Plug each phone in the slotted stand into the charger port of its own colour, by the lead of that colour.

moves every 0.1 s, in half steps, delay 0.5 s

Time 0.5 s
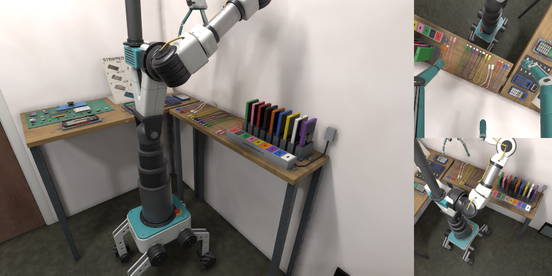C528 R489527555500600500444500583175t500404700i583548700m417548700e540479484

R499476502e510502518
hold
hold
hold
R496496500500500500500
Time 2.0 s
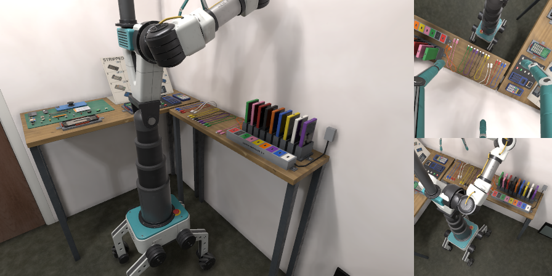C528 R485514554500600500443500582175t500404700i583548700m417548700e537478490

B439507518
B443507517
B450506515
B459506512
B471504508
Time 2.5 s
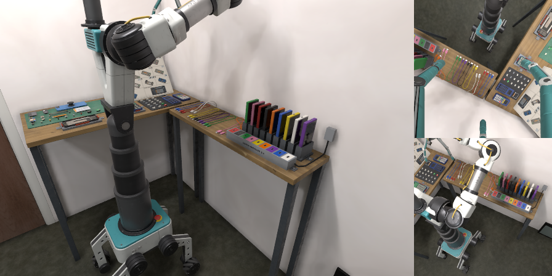C528 R452514543500600500438500579175t500404700i583548700m417548700e510478482

B485502505
hold
hold
hold
hold
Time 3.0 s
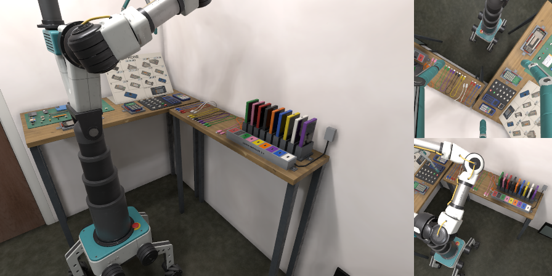C528 R427514532500600501435500576175t500404700i583548700m417548700e488478474

hold
hold
hold
hold
hold
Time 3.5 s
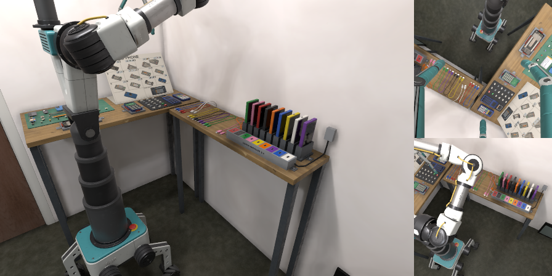C528 R427514532500600500434500575175t500404700i583548700m417548700e487478474

R497500501
R501504503501504503500
R509516504501512507500
R520528505502520514500
R531544505501530522500
R541560507502538529500
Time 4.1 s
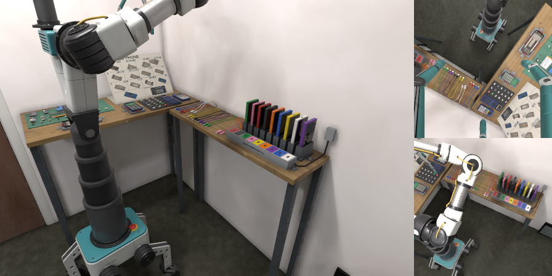C528 R426514532500600500434500575175t500404700i583548700m417548700e487478474

R549576507501548536500e575582433
R554590503500556539500e578590417
R558602498498564543500
R559614492495570546500
R555624485491574549500
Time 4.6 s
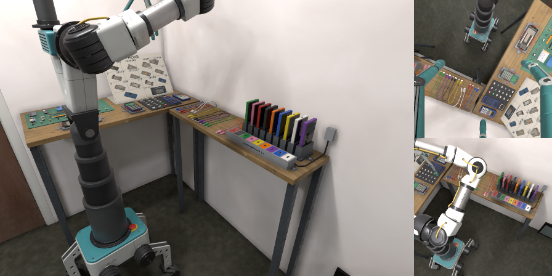C528 R430521534489599502447492585175t500404700i583548700m417548700e494485470

R553632476487576549500e552620367
R546634466484576550500e539608353
R540632456480576548500
R532626449478572547500
R522620442477568545500
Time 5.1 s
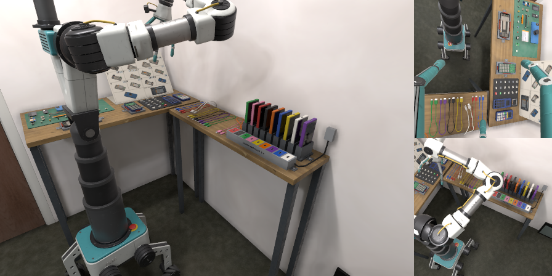C528 R441542534462592512494485599175t500404700i583548700m417548700e510507450

R516610441479564541500
R509596441478558538500
R506582443481552533500
R501566450480544528500
R499550460486534522500
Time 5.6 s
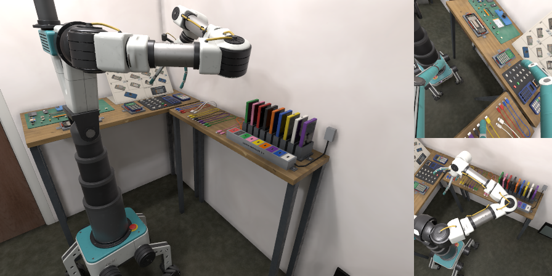C528 R449568526442577527548506588175t500404700i583548700m417548700e515528420

R496536470489524515500
R496522480493516510500
hold
hold
hold
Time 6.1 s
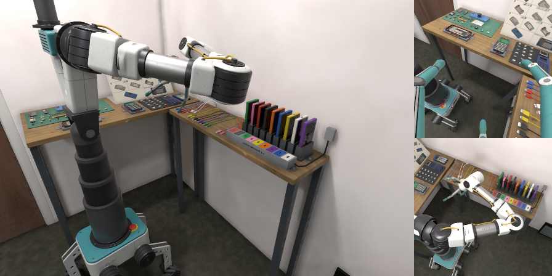C528 R450585515437567539571531563175t500404700i583548700m417548700e511536397

hold
hold
hold
R496496500
hold
hold
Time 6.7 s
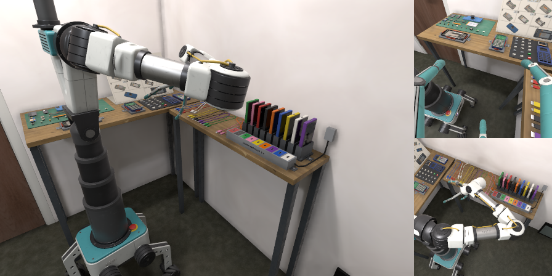C528 R450587513436565542574536557175t500404700i583548700m417548700e509537392

R496498500
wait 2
R529504504490512493500t500503500i497499500m503499500
R564512509478526486500t500509500i492496500m508496500
R604520512466542478500t500512500i490494500m510494500
R629526517460552473500t500511500i491494500m509494500
R643528519454560470500t500511500i491494500m509494500
R648530521453562468500t500511500i491495500m509495500e516474551
R650530522451562467500t500504501i495497501m505497501
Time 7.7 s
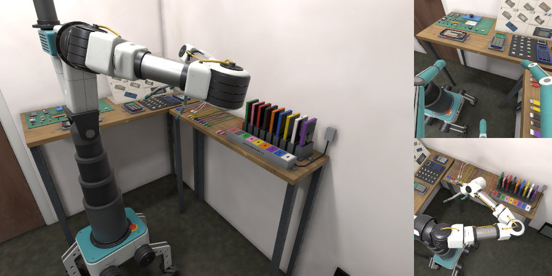C528 R454588513441569542578536551171t500408700i579546700m421546700e509536393

R649532524451562467500t500522501i472484501m528484501
R643536528455558469500t500503499i498499499m502499499
R631542531460550471500i503502498m497502498
R604550532474534479500t500491499
R574556531486518487500
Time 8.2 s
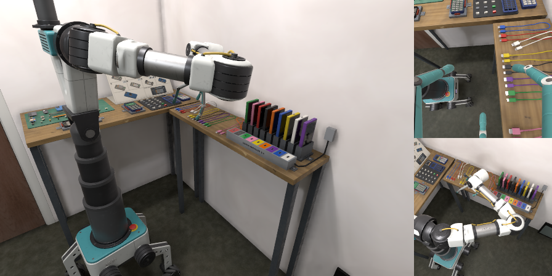C528 R486596517472590534596528504136t500426700i565537700m435537700e512531401

R541542521
hold
R503506503
hold
hold
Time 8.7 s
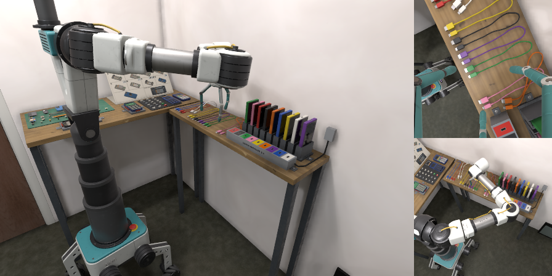C528 R513606522496599515595509469129t500429699i561535699m439535699e514531419

hold
R498520499e499506497
R498540499e498512499
R500550500
R500542500
R498528499
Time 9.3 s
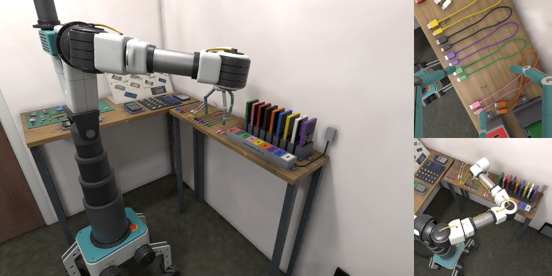C528 R516610523497599514595507468129t500429700i561535699m439535699e514533421

R496516498
R492506507
R485500518
R477498527
R473498531
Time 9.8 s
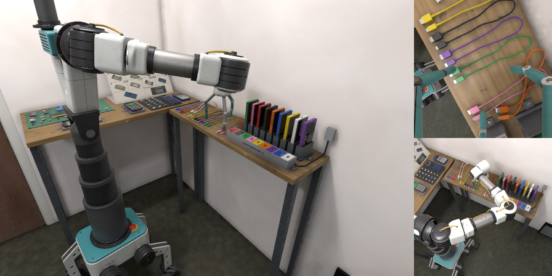C528 R516617523497599514595508468129t500429700i561535699m439535699e514535421

R469498534
R468498536
R471498535
R472498533
R478496523
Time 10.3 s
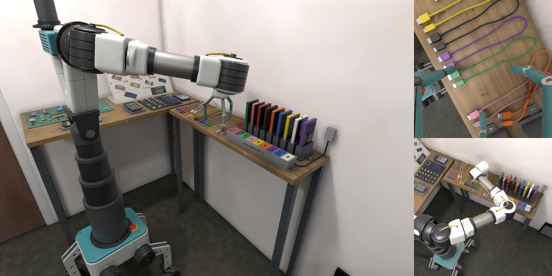C528 R514619526497599514595508469129t500429700i561535699m438536699e513537424

R488492512
R499482497
R508470486e505482485
R524472467e507480466
R538480449e507482446
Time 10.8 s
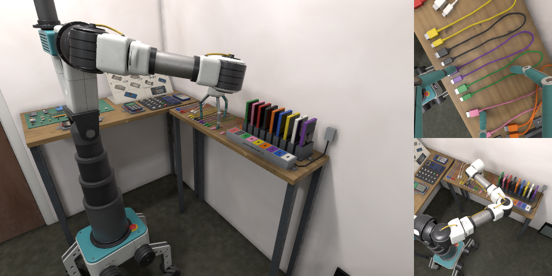C528 R508619533497599514595508468129t500429700i561535699m438536699e513538431

R547490436e506488434
R550496433
R540506446
R526516463
R511522481
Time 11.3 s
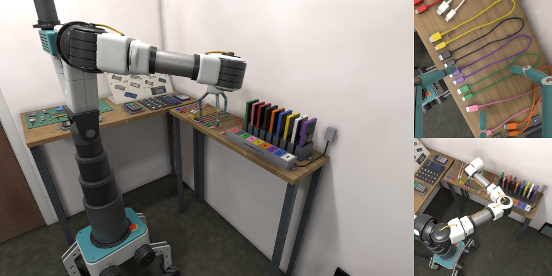C528 R510615531497599514595507468129t500429700i561535699m438536699e513535427

R502520495
R496512505
R491504511
R482500520
R474498528
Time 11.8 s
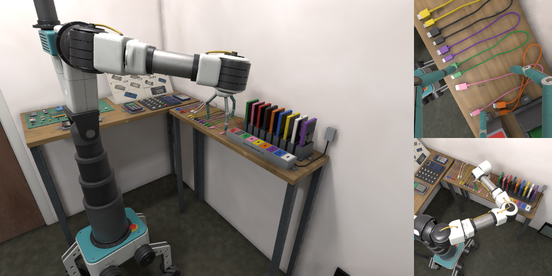C528 R519617519497599515595508468129t500429700i561535699m438536699e514535417

R470498532
R469498534
R469498534
R472496533
R477496527e499498522
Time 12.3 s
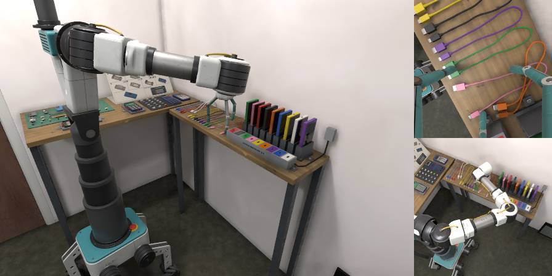C528 R518619521497599514595508468129t500429700i561535699m438536699e514536420

R483494519
R492486507
R503474497
R526470492
R549470489
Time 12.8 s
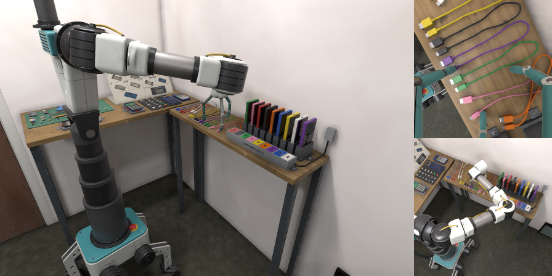C528 R512619528497599514595508468129t500429700i561535699m438536699e513537427

R569474488
R581476486500502500500
R585480486
R578482487
R554486492
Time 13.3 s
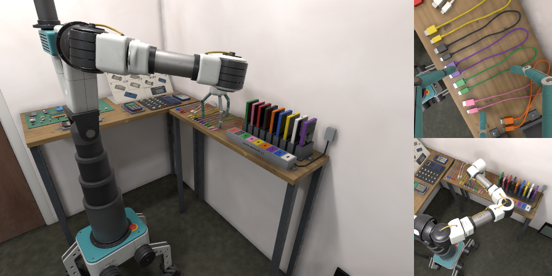C528 R513616529497599514595507468129t500429700i561535699m438536699e514535426

hold
hold
hold
hold
R504516500e499502502
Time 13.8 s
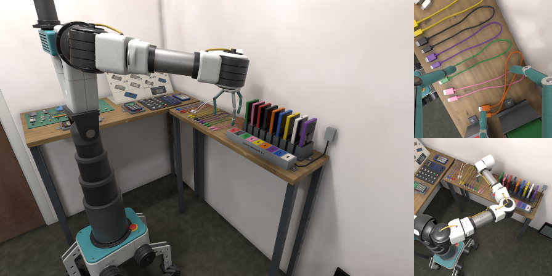C528 R530612526497599515594508468129t500429700i561535699m438536699e514533425

R512532499501498498500
R513542500
R507538499
R503524499
R498512499
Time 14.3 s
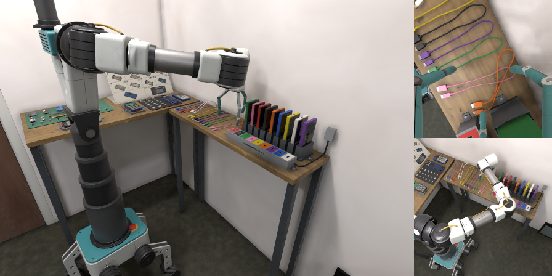C528 R532612526497599515594508468129t500429700i561535699m438536699e514533425

R492504507
R484502517
R477500527
R472498533
R469496534
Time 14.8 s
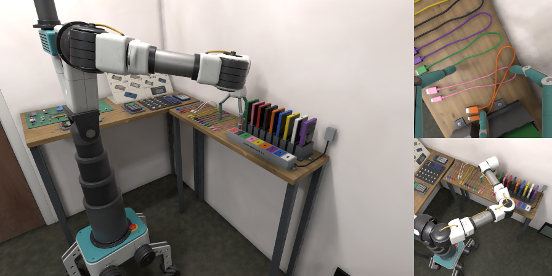C528 R534619525497599515595507469129t500429700i561535699m438536699e514535426

R469496534
R469496534
R472498533
R481496522
R489492510e500494509
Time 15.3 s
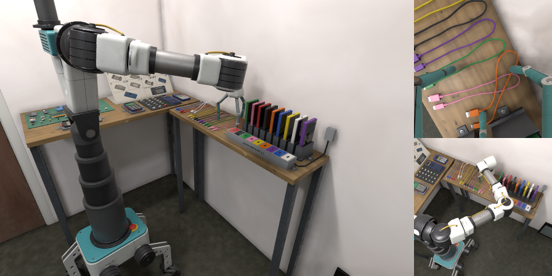C528 R531619530497599515595507469129t500429700i561535699m438536699e513536430

R500480496
R507470484
R521474463
R532482444
R540490431
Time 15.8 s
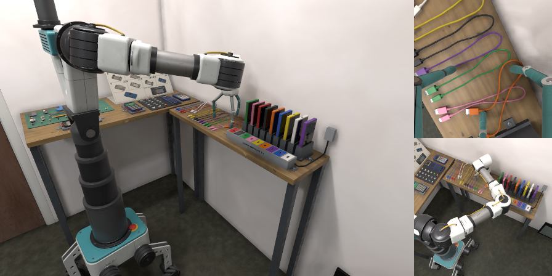C528 R526619536497599515595507468129t500429700i561535699m438536699e512537435

R541496429
R532506444
R519516463
R508522482e500504491
R501520494
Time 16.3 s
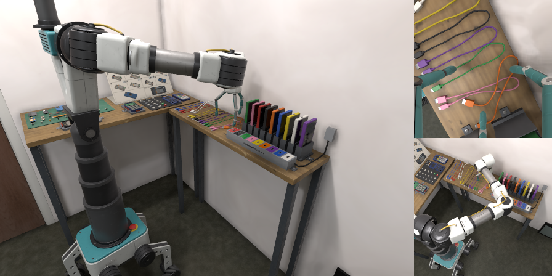C528 R531615528498599515595507469129t500429700i561535699m438536699e514534427

R494512504
R489504510
R481500518
R475498526
R471498531
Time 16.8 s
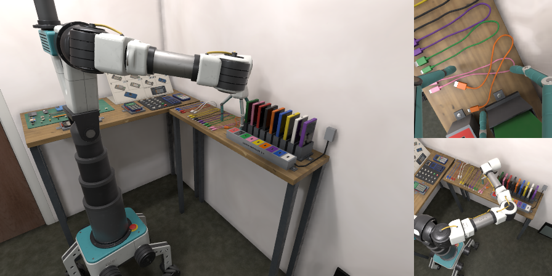C528 R536618520497599515595507469129t500429700i561535699m438536699e514535421

R468496532
R467496533
R471496531
R477496522
R485494513
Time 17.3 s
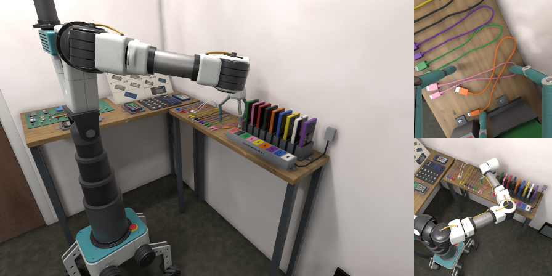C528 R533619524498599515595507469129t500429700i561535699m438536699e514536424

R495482502
R499468497
R494452493
R487446490e506472487
R486456492
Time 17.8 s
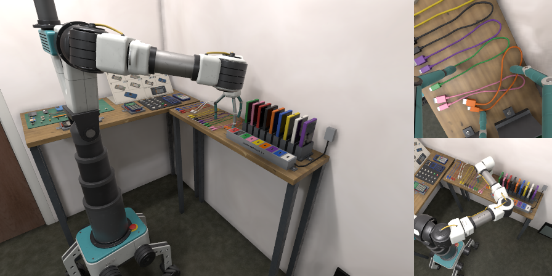C528 R528619530497599515595507469129t500429700i561535699m438536699e513536429

hold
hold
hold
hold
R491494500499494502500t500505500i494497500m506497500
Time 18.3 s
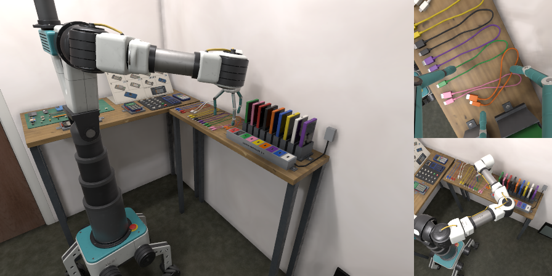C528 R527611528498599515595507469129t500429700i561535699m438536699e514532427

R486492502497488503500t500511500i489494500m511494500
R481490502497484503500t500512500i489493500m511493500
R480490504496482505500t500512500i489493500m511493500
R480488504496482505500t500512500i489493501m511493501
R480488504496482505500t500512500i489494501m511494501
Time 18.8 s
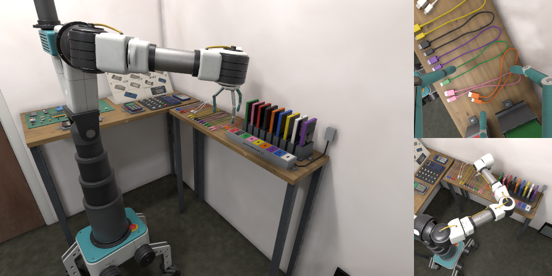C528 R526610528497599515595507469127t500430700i560535699m440535699e514532427

R481490502497482503500t500512500i489494500m511494500
R481490502498480504500t500512500i489494500m511494500
R481490502498480504500t500512500i489494500m511494500
R480490504496480505500t500512500i489494500m510494500
R479490503496482505500t500512500i489494500m511494500
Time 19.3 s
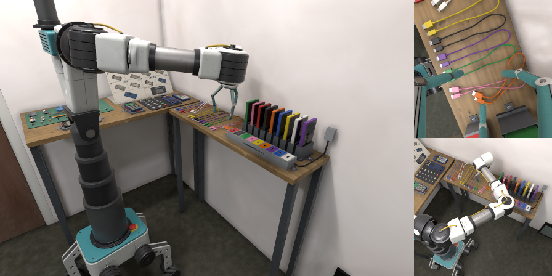C528 R523608529493599511598510481084t500451700i542524700m458524700e514531429

R479492503496482505500t500512500i489494500m511494500
R481492502496480505500t500512500i490494500m511494500
R481492502496480505500t500512496i485491495m515491495
R480492504496480505500t500502500i498499500m501499500
R478494505497480503500t500505499i493496498m507496498
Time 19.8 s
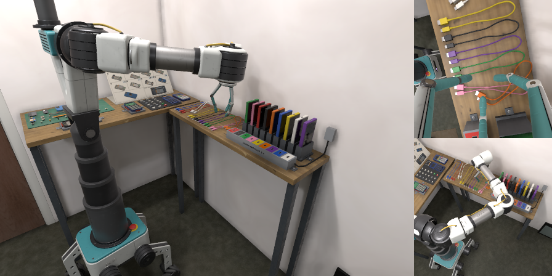C528 R519607529488599508599512494045t500471700i524514700m475515700e514530432

R479496503497480503500t500519494i477487490m523487490
R479496503498480504500t500501500i499499500m502499500
R479498503498480505500t500492503i510506504m491506504
R479498503496480505500
R479500503496480505500
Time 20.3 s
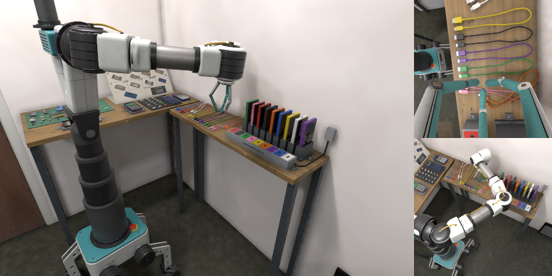C528 R515606529484599503598516508017t500484699i512507698m487507698e513530436

R480500506496480505500
R479502503496480505500m499500500
R479504503496480505500e495498522
R479504503496480505500
R480504504497480503500
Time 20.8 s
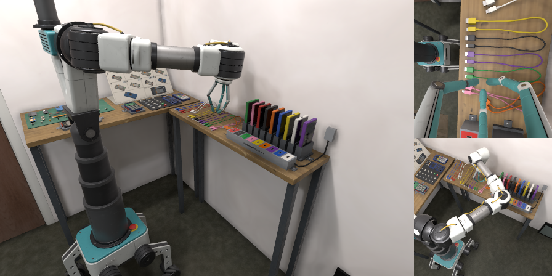C528 R511606530481598498596519522020t500483699i514508700m486508700e512530440

R480506504497480503500
R481506502497482503500
R480506504498482505500
R480506504498482505500
R480506504496480505500
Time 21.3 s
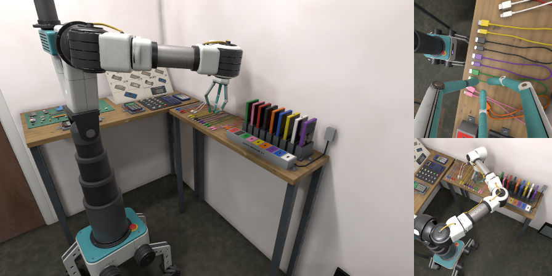C528 R507607530478597493591523535020t500483699i514508700m486508700e511530444

R480506504497480503500
R479506503497482503500
R479506503497482503500
R479506502496482505500
R480506504496482505500
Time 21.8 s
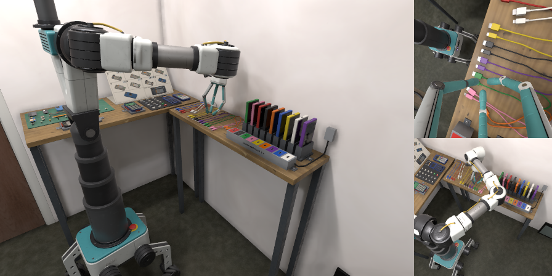C528 R503608531476596487584527546020t500483699i514508700m486508700e510531449

R486504502
hold
R496500500500498500500
hold
R497498501
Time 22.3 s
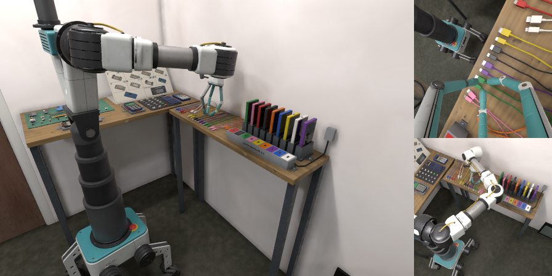C528 R500610531476595481577531556020t500483699i514508700m486508700e508532453

hold
R495506502t500505500i495497500m505497500
R490520507
R489534510t500505500
R487542514503498499500t500511496i487492494m513492494
R489540510t500501500i499500500m501500500
R491534505
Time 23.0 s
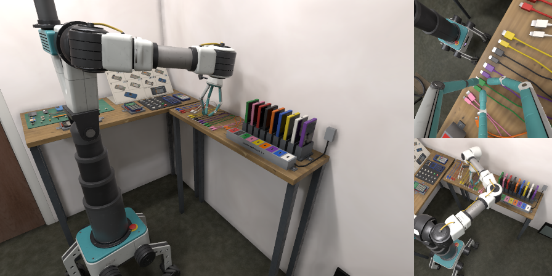C528 R499611531476595480575531558020t500483700i514508700m486508700e508533454

R495524502i504503502
R497518501e498504505
R496512500m499500500
hold
R489500495500502500500
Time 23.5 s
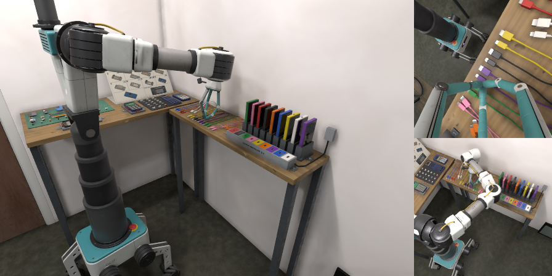C528 R497618533476595481574531559002t500492698i506503698m494504698e507537456

R481500489500506500500
R473500483
R466500478
R464500477500500500500
R464500477500496500500
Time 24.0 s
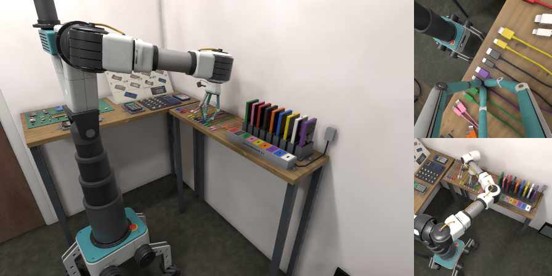C528 R497621534476595481574530559008t500490699i509505699m491505699e506537456

R472500480
Ri501499500
R490500493
hold
R495500498i500499500
